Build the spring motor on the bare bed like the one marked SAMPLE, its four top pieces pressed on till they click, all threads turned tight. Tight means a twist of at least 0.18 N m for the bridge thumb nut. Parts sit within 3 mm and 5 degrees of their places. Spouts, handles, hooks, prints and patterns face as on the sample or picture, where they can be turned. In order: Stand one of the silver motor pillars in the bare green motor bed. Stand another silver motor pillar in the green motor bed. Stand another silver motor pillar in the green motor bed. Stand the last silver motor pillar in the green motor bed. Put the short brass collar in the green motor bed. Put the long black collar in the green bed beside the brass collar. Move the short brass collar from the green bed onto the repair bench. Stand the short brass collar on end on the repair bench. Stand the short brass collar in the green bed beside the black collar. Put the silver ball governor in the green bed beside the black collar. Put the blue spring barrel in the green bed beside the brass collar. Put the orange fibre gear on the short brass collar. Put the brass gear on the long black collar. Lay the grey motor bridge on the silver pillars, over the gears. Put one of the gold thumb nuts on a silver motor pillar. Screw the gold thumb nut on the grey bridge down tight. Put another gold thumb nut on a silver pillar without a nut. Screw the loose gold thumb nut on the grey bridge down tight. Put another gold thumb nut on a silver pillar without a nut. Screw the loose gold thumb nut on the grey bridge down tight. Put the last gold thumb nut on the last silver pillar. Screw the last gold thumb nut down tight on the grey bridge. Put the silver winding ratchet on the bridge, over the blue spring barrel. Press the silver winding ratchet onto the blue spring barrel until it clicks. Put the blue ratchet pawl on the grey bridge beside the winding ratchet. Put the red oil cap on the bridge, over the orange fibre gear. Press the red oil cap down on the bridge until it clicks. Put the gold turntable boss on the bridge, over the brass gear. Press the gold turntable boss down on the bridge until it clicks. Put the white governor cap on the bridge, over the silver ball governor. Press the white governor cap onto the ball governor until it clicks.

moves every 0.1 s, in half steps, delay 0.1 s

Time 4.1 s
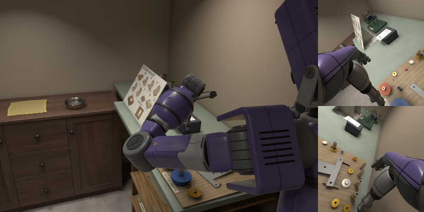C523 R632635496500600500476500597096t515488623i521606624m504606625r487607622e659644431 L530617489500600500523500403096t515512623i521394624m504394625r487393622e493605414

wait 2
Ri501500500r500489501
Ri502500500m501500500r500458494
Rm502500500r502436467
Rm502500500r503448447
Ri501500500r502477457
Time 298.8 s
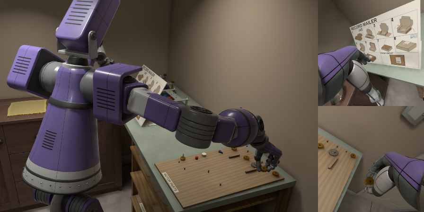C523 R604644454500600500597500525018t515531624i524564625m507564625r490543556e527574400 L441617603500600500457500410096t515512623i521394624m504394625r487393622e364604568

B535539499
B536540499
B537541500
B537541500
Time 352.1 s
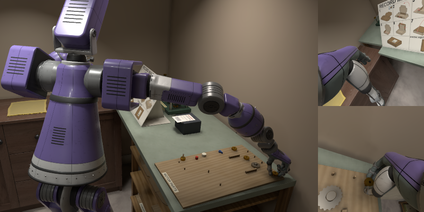C523 R636672484500600500600500498021t515526625i524563625m507562626r490540566e551582471 L407617610500600500480500402096t515512623i521394624m504394625r487393622e342604557

Rt501512497i500497499m499496498r500500497
Rt501515495i499495498m499494497
Rt501513496i499494498r500500497
Rt501514496i499492498m500492497r500500497
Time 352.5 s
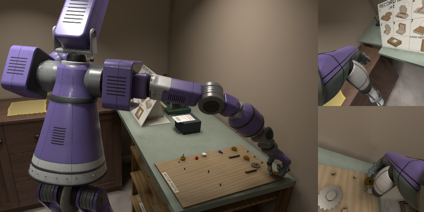C523 R636672484500600499600500498018t515530624i524564625m506562625r490540563e551582471 L407617610500600500480500402096t515512623i521394624m504394625r487393622e342604557

Ri499491498
Rr500500497
Rr500501497
R500498500
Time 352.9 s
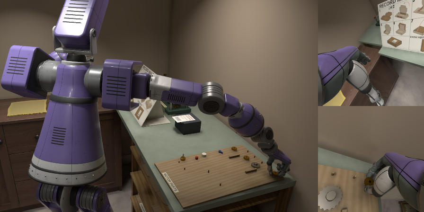C523 R636672484500600499600500498018t515529624i524563625m506561625r490540560e551582471 L407617610500600500480500402096t515512623i521394624m504394625r487393622e342604557

R500480500
R497462502501500502500r500501498
R483452515501494502500
R472448531500486500500e485482422 Le500500500
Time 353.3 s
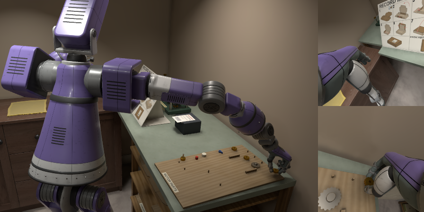C523 R636667484499600500600501498018t515529624i524563625m506561625r490542557e551580467 L407617610500600500480500402096t515512623i521394624m504394625r487393622e342604557

R464446545499478498500t500514497r500501499
R448444565499470498500
R434444583502462499500
R428446589500460500500
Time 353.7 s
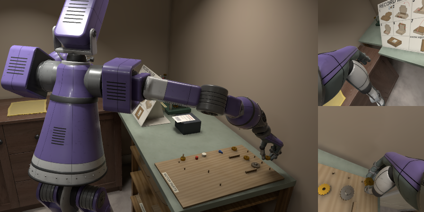C523 R627657495500600500599500515018t514529625i524563625m506561625r490543556e548577452 L407617610500600500480500402096t515512623i521394624m504394625r487393622e342604557

R430450585500460500500
R433454581501464502500
R445462564501470502500
R461474547501478502500e497502495
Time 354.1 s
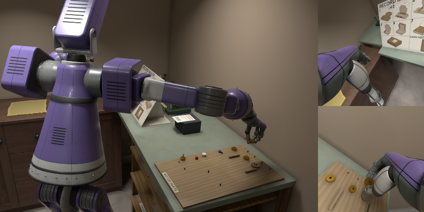C523 R613646512501600500592500540018t514529625i524563625m506561625r490543556e546575446 L407617610500600500480500402096t515512623i521394624m504394625r487393622e342604557

R478486525500488500500e498504497
R490494511e499502498
R498498504501498502500t501515495i499493498m500494498e499500498
hold
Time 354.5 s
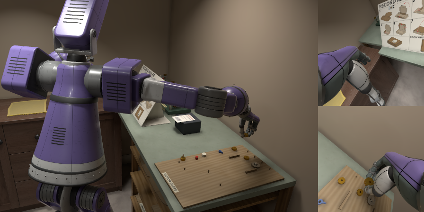C523 R609643517501600500588499547018t514529625i524563625m506561625r490543556e546576445 L407617610500600500480500402096t515512623i521394624m504394625r487393622e342604557

hold
B502501501
B510505508
B523512519
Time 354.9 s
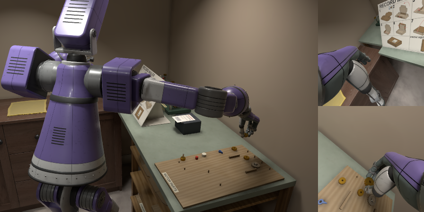C523 R608644518500600500588500548018t514529624i524563625m506562626r490543556e546576446 L407617610500600500480500402096t515512623i521394624m504394625r487393622e342604557

B537521531
R496498512497500499500 B547527539
B552529543
Rt502514496 B549527541
